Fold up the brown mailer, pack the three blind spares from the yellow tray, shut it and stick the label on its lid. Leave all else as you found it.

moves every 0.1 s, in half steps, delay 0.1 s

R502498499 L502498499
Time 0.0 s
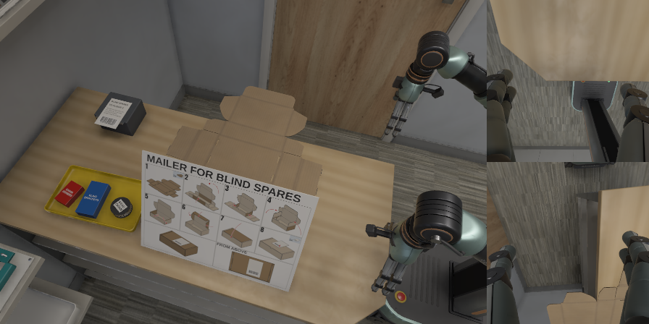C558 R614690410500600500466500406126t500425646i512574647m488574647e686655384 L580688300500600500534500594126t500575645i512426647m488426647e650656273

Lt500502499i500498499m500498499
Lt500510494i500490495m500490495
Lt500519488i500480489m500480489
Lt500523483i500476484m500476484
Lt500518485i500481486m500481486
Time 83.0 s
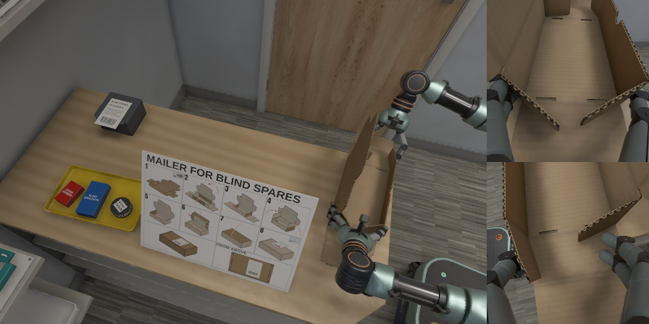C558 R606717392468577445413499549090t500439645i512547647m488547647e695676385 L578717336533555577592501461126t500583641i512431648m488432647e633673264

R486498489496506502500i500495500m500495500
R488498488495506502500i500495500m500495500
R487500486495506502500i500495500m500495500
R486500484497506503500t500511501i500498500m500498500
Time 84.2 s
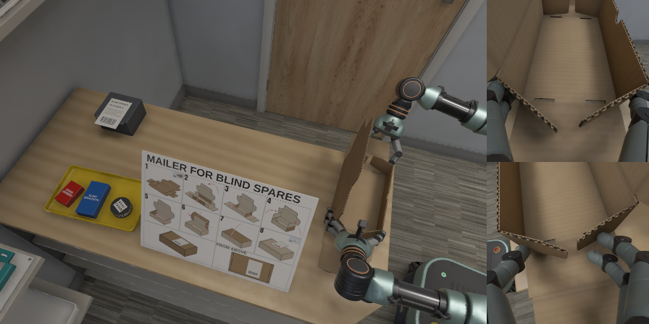C558 R600718385465573441414500552075t500445644i512544646m488530646e691674382 L576718332531556577592501462126t500580642i512425645m488428645e632672262

R459508402489502509500t500520501i500482499m500497500
R502498499500500500500t500521500i500480499m500497499 L502498499500500500500
R505496507 L506498504
Rt500518499i500480498m500495499 L506506508
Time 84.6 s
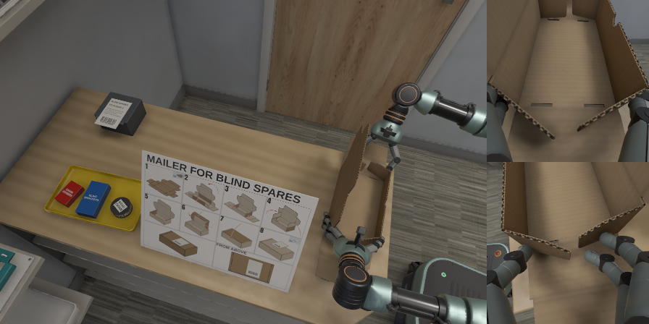C558 R599717383467572439412500548054t500459645i512535646m488527645e690672382 L574717328532555577592500461126t500579643i512424644m488428645e631671261

Rt500515498i500485498m500489499 Lt500473508i500515505m500525505
Rt500515498i500486498m500488498
Rt500516497i500486497m500490498
Rt500516496i500487497m500494498
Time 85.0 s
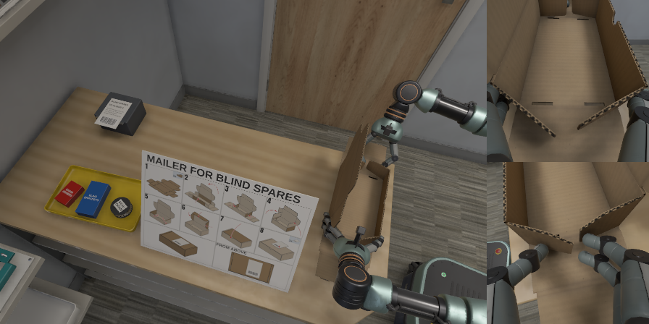C558 R599718383466572440414501550032t500470644i512524645m488517644e691674382 L574717328531556577593500462126t500579643i512423644m488427645e631671261

Rt500514497i500489498m500497500 Lt500477507i500513505m500523505
Rt500508499i500494499m500502501 Lt500480507i500511505m500521505
Rt500502500i500499500m500506502 Lt500481507i500510505
Rt500499501i500501500m500508502 Lt500482507m500520505
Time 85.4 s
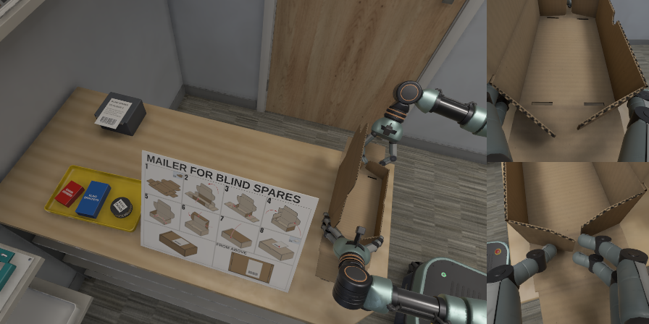C558 R599718383465572440414500551021t500479643i512520645m488514643e691674382 L574717328531556577593500462126t500579643i512422643m488427645e631672261

Rt500497502i500503501m500507502 Lt500483507m500519505
Rt500495502i500504501m500506501 Lt500483506
Rt500494502m500504501 Li500511504m500518504
Ri500504502m500503501
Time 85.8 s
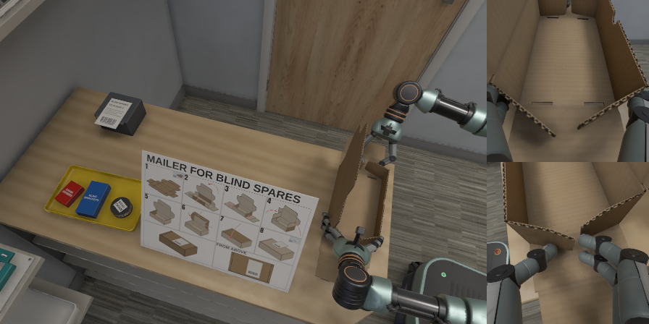C558 R599719383465572440414500551027t500477643i512521645m488522645e691674382 L574718328531556577593500462126t500580643i512421643m488427645e632672261

Rt500494502m500503501 Lt500486506i500509504m500515504
R497498493i500503501 Lt500494503i500503502m500506502
R491498495 Lt500501500i500499500m500499500
R489496496
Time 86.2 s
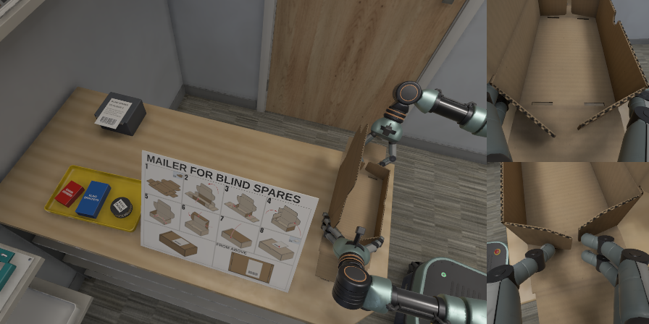C558 R598719383465572440414500551033t500474644i512525646m488525646e690672382 L574718328531556576592500462126t500581642i512420643m488426644e631672261

R490494498
R492496501503502501500
R492496501 Lt500497501i500502501
R493496499t500501500i500499500 Lm500502501
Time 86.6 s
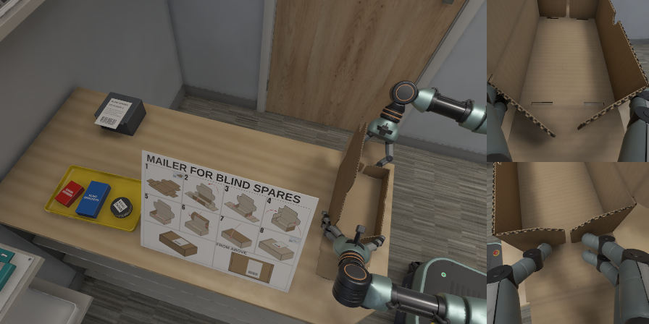C558 R596718383465573441414500551037t500471645i512525646m488525646e688669382 L574718329531556576592500462126t500583642i512418642m488424644e632672261

R496496500m500499500 L505496502t500497501i500503501
L509496505t500496502i500502501m500507503
R507498497500502500500 L510496509t500494503i500504502m500510504
R509496496i500501500m500501500 L513498510500504500500t500489505i500507503m500513504
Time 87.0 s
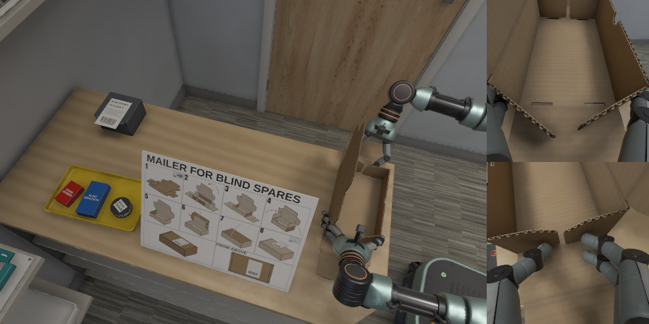C558 R594718383464573441414500551035t500472645i512524646m488525646e687667382 L575718330531556577592500462126t500582642i512418642m488425644e632673261

R509498496t500499500 L511498510t500484507i500511505m500516505
R507498497500502500500 L512498512t500483507m500517505
R508498494i500502500 L513496514t500485506
R508498492 L515496515501502502500i500508503
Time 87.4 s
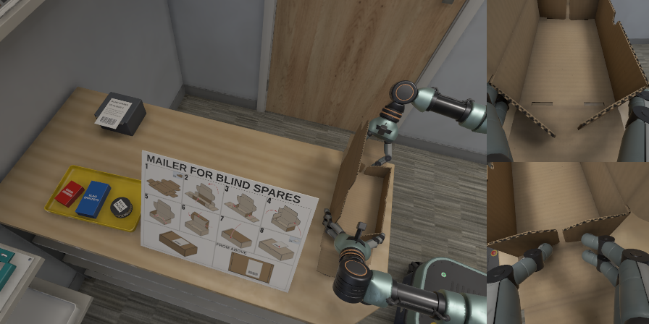C558 R596718384464573442415500553035t500472645i512525646m488525646e689670382 L576718331532556576592500461126t500580643i512421643m488426645e632672262

R507498490498502501500t500499500i500500501 L514498518501504502500t500487505i500507503m500514504
R506498489t500499500i500499501m500499500 L515500520t500489504i500505502m500513504
R506500489t500501500i500498501m500497500 L515498520t500491504i500504502m500512504
R506500489t500502500i500497500 L516496517i500503502m500511504
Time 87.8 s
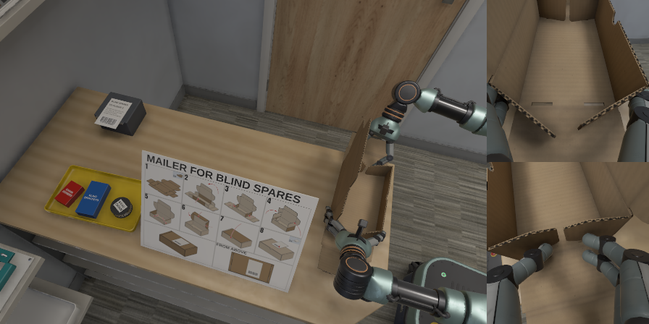C558 R597718384463573442416499554035t500473645i512525646m488525646e690673382 L577718334533556576592501460126t500580642i512421643m488426645e633673264

R507500490500502500500t500501500 L514496516500504500500t500492504
R506498493t500499501i500499500m500501500 L513498514i500502501m500510503
R507498495t500497501i500501500 L513498514t500494503i500502501m500509503
R507498495498502501500t500496501i500502500m500502500 L513498514m500508503
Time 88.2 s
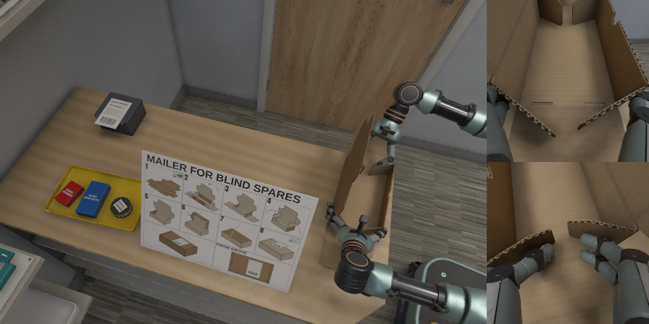C558 R598719383462573443416499554031t500475645i512523646m488523646e691675381 L579718336534556575591500458126t500581642i512420643m488426645e633672265

R507498495 L512496512500502500500t500495502i500501500
Ri500502500m500501500 L510496509m500507502
R505498498t500498500m500501500
Lt500492504i500504502m500510503
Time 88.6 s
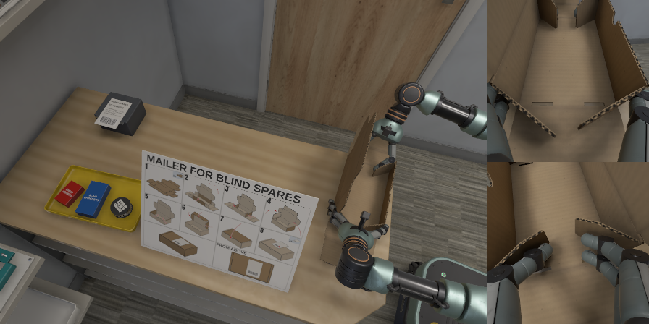C558 R598719383462573443417499555035t500472645i512524646m488525646e692677380 L580718338535556575591500458126t500581642i512420642m488426645e634672266

Lt500489505i500506503m500512504
Lt500488505
Rt500499500m500499500
R501498497t500499500i500500501 Lt500490504i500503501
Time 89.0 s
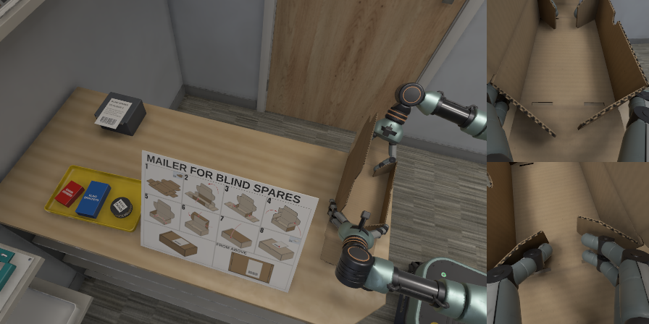C558 R598719383462572443417500555035t500472645i512524646m488525646e693677380 L580718338535556575590500457126t500580643i512421643m488426645e634672266

R500498496t500500501
R496500482498498501500 Lt500492503i500502501m500511503
R489502465497496503500t500499500i500501500 Lm500510503
R484502454495496504500i500502500m500501500 Lt500493503i500501501
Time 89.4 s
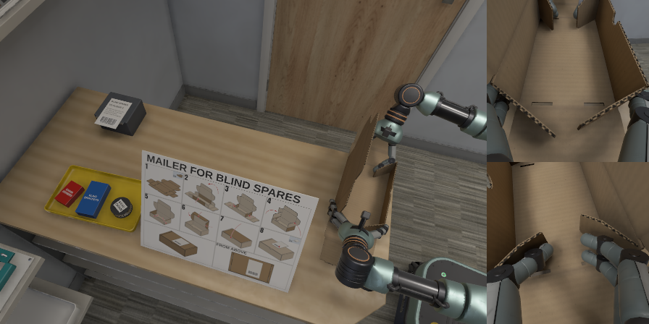C558 R597719380462571441416500554034t500473645i512523646m488525646e692676379 L580718338535556575590500457126t500580642i512421643m488427645e633672266

R482502453493498505500t500498500 Lm500509503
R484502454493500503500 Lt500494503i500501501m500508503
R488500462493500503500 Li500501501m500507503
R505486496498502501500i500502500 Lt500494503m500507502
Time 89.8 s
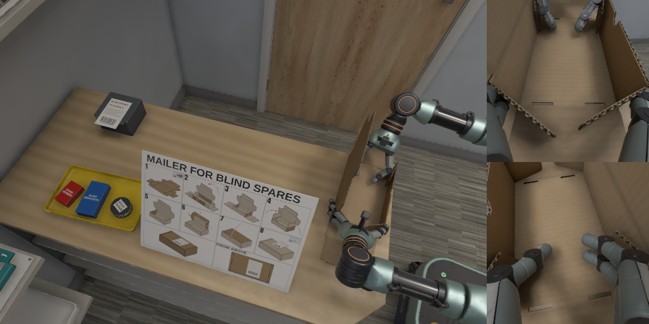C558 R593719371461567437415500553035t500472645i512524646m488525646e690676376 L580718338535556575590500457126t500582642i512418642m488426645e633672266

R523472538504504498500i500503500m500502500 Lm500506502
R536462567507506497500 L504496500499500503500i500504502
R539458574508510494500t500498500i500504500m500503500
R542452576509518492500 L504498498t500491504i500505502m500508502
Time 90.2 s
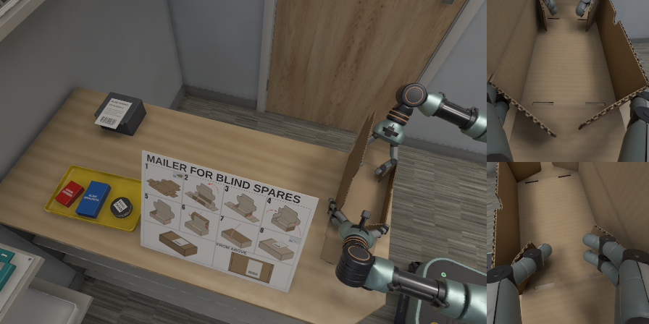C558 R599713383459571442418499557038t500471645i512527646m488527647e694679381 L580718339535557575590501457126t500581642i512419642m488426645e634672266

R542448576510524487500t500499500 Lt500489505i500506503m500510503
R536458567502530486500 Lt500489505i500506503
R528474558494534487500 Li500505502m500510503
R522488545488536488500t500504500i500497500m500497500 Lt500490504i500504502
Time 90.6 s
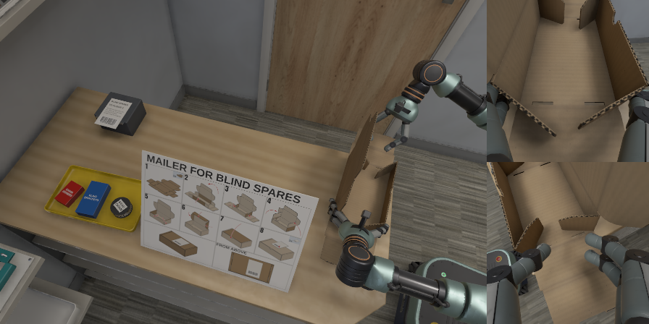C558 R606705396456576452430504571041t500470645i512529646m488529647e698680385 L580718338535556575590501457126t500580643i512420643m488427645e634672266

R518494536484534489500t500502500i500498500m500499500 Lt500492503i500502501m500508503
R516500530483534490500t500504500i500497500m500497500 Lt500494503i500501501m500507503
R513504529483532490500t500501500i500501500m500499500 Lt500495502i500501500m500506502
R512504527483532490500t500499500i500499500 Lt500496502i500501500m500506502
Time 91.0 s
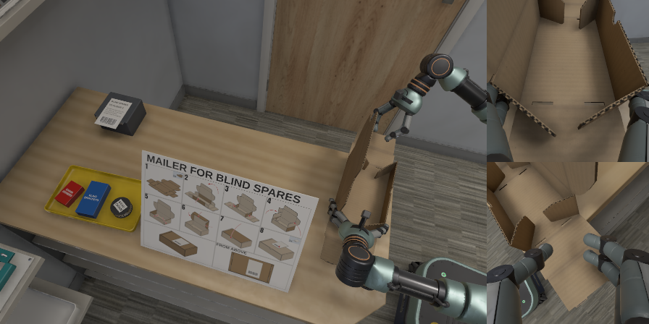C558 R609705404450574455451518585036t500473645i512527646m488527646e703682390 L580718338535557575590501457126t500581642i512419643m488426645e634672266

R511506526481532491500t500499500i500501500 Li500501500
R513506525481534491500i500499500
R510506524481534491500t500501500i500498500m500499500 Lt500493503i500502501m500507502
R510506524479534492500t500503500m500498500 Lt500491504i500503502m500508503
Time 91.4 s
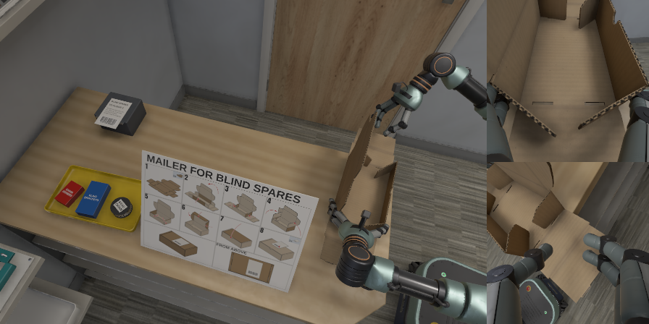C558 R611706410445572458474533591036t500473645i512527646m488526646e708684393 L580718338535557575590501457126t500581642i512419642m488426645e634672266

R510508524479532492500t500502500 Lt500490504i500504502m500509503
R510508524481532491500t500504499i500498499m500497499 Li500505502
R510510522481534491500t500501500i500498500m500499500
R506512519481534491500t500503500m500498500 Li500504502m500510503
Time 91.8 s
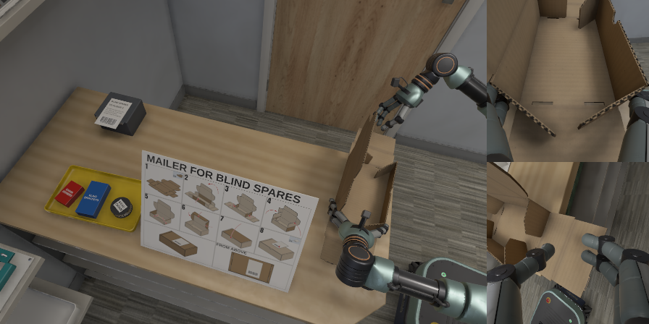C558 R612709416439570462502549587030t500476645i512524646m488524646e713686395 L580718338535557575590501457126t500580643i512421643m488426645e634672266

R505512517481532491500t500500501 Lt500491504
R504514518481532491500t500503500i500499500m500498500 Lt500490504i500504502m500511503
R500518515481532491500t500500501i500499500 Lt500491504m500510503
R498520514481532491500t500499500 Lt500492504i500503502m500509503
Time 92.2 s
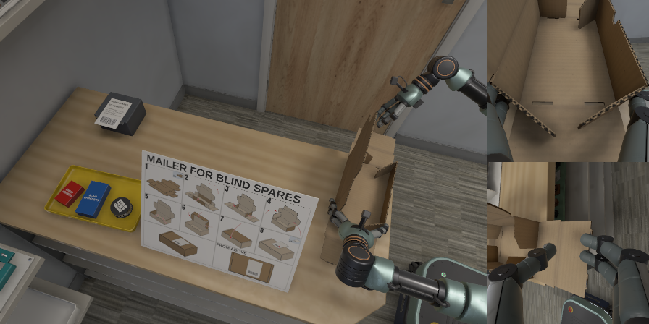C558 R613712419436569466522559578028t500478645i512523646m488522646e715687395 L580718338535557575590501457126t500580643i512420643m488426645e634672266

R497520512481534491500t500499500i500498500 Lt500493503i500502501m500508502
R498520510481534491500t500501500 Lt500493503m500507502
R498520510482530493500t500501500 Lt500494503i500502501m500506502
R499514507487520495500 Lt500495502i500501500
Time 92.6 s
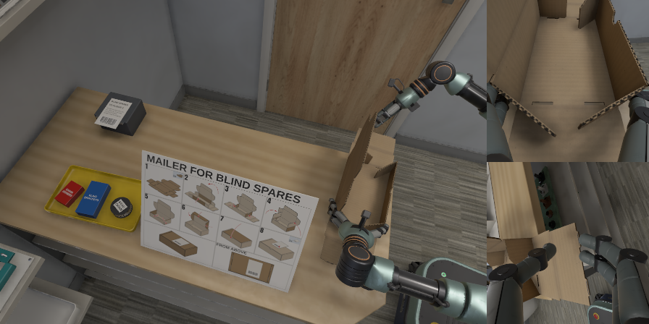C558 R612717423433569473545568558026t500478646i512521646m488522646e717689394 L580718338535557575590501457126t500580642i512420643m488426645e634672266

Lt500496502
Lm500506502
Lt500493503i500503501m500507502
Lt500491504i500504502m500509503
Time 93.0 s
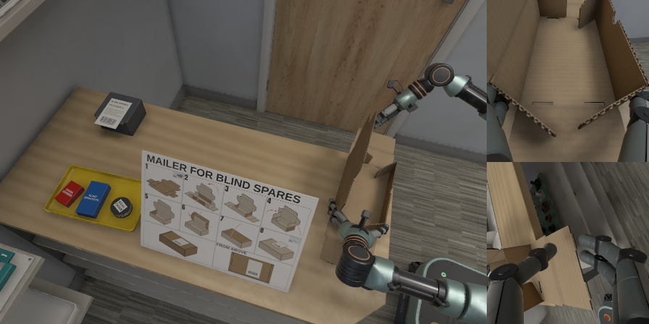C558 R611718423432569474548568555026t500478646i512521646m488522646e717689394 L580718338535557575590501457126t500581642i512420642m488426645e634672266

Lt500490504m500510503
R504496498 Lt500489505i500505503m500511504
R505494496
R507492495 Lt500490504i500504502m500510503
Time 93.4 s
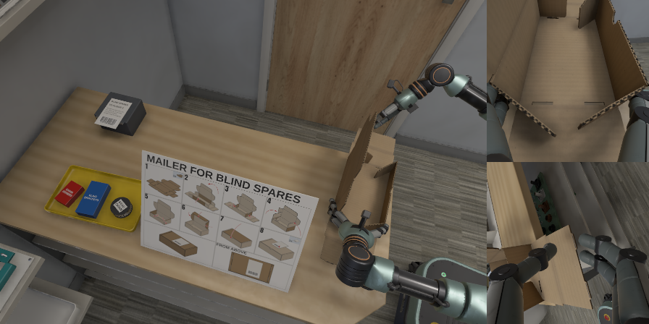C558 R612717423432569474548568555026t500478646i512521646m488522646e717689394 L580718338535557575590501457126t500580643i512420643m488426645e634672266

Lt500492504i500503502m500509503
Lt500493503i500502501m500508502
R502496499 Lt500494503m500507502
Lt500495502i500502501m500506502
R502498499
R499518498502500499500 Lt500491504i500504502m500509503
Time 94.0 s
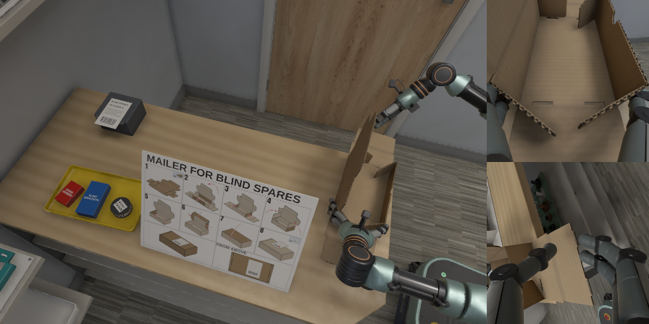C558 R612717423432569474548568555026t500478646i512521646m488522646e717689394 L580718338535557575590501457126t500581642i512419643m488426645e634672266

R497542497 Lt500487505i500508503m500512504
R489542481 Lt500480507i500513505m500518505
R483524462 Lt500475508i500516506m500522505
R482500453502500499500 Lt500473508i500516506m500524506
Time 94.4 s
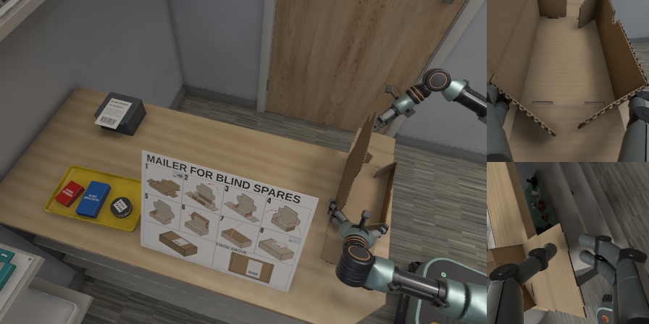C558 R611723422433569474548568556026t500478646i512521646m488522646e716690392 L580718338535557575590501457126t500579643i512421643m488426645e634672266

R486478463502498499500m500499501
R491470474510492502500
R497474484522486506500t500501500i500499500 Lt500475507i500514505
R499482487529482507500m500499500 Lt500477507i500513505m500523505
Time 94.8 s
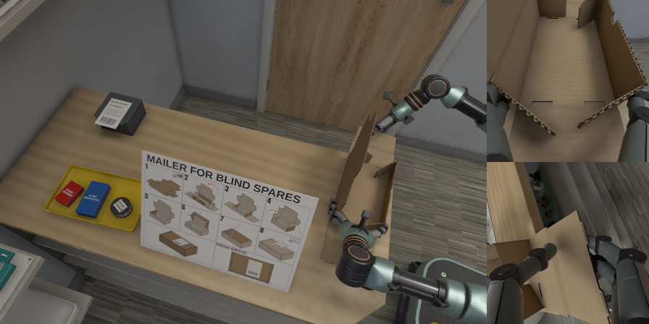C558 R607721414433570474547566559026t500478646i512521646m488521647e714692388 L580718338535556575590501457126t500578643i512422644m488426645e634672266

R500486489529482507500i500500501m500499499 Lt500478507i500512505m500522505
R500488491529482507500t500501500i500498500 Lt500482507i500509504m500518505
R502488490529482507500i500499500m500499500 L504498498500500500500t500485506i500506503m500515504
R502488490529482507500t500504499i500496499m500497500 Lt500487505i500505502m500513504
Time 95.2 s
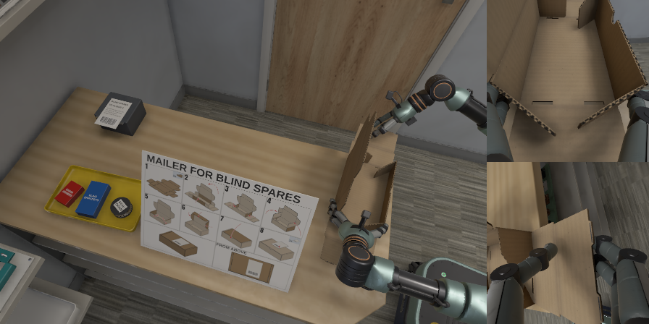C558 R607719412433571481535553577025t500479646i512523647m488520646e715694385 L580718338535557575590501457126t500579643i512422643m488427645e634672266

R500488489529480507500t500507498i500494498m500495499 Lt500484506i500507503m500516504
R500488489529480507500t500509497i500492497m500493498 Lt500483506i500508503
R500488489529482507500t500498501i500496500m500501501 Lt500481507i500510504m500518505
R501492493521488504500m500503501 Lm500519505
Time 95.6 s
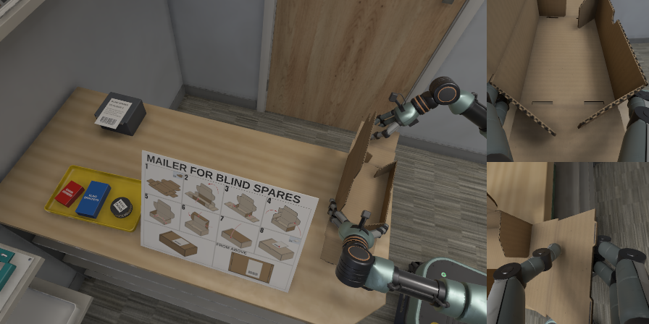C558 R607716410431571488519534592014t500486644i512520646m488515645e715696381 L580718338535556575590501457126t500579643i512422643m488426645e633672266

Lt500480507i500511504m500520505
Lt500479507
Rt500502500m500498500
Rt500504498i500495498m500497499 Lt500480507i500509504m500519505
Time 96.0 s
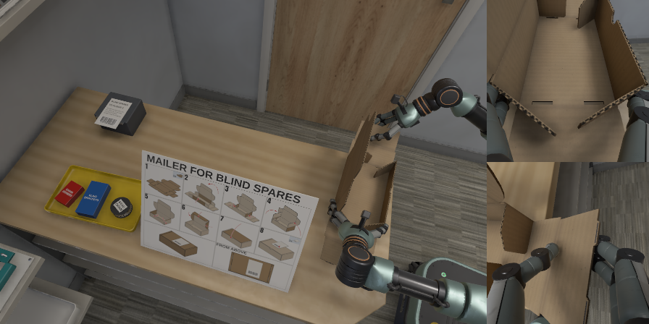C558 R607716410431572490515528595022t500480646i512521647m488518647e715696380 L580718338535556575590500457126t500579643i512423643m488426645e633672266

Rt500509497i500491497m500493498 Lt500486505i500504502m500514504
Rt500512495i500488496m500491497 Lt500490504i500501502m500511504
Rt500510496i500489496m500492497 Lt500491504
Rt500513494i500486495m500491496 Lt500484506i500509504m500517505
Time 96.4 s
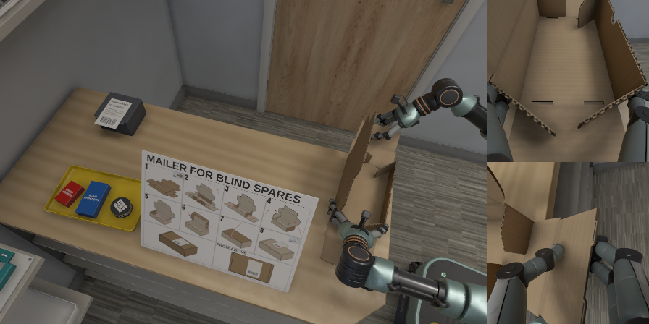C558 R607716410431571490515528595007t500489643i512517646m488510644e715696380 L580718338535556575590501457126t500580643i512419643m488426645e633672266

Rt500515493i500483494m500491496 Lt500481507i500514505m500519505
Rt500515493i500482493m500491497 Lt500482506i500512504
Rt500515493i500481493
Lt500479507i500510504m500520505
